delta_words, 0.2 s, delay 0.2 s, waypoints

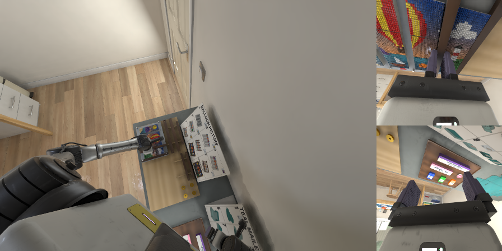R 128 717 -244, -17 98 -13, 79 6 -61, 94. L -258 929 190, 0 100 0, 29 0 -96, 13. Base. Camera 1794, 0 93 36, 100 0 0

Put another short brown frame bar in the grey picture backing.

L left 1 down 2 away 1 tipaway 0 open 11 B500500500
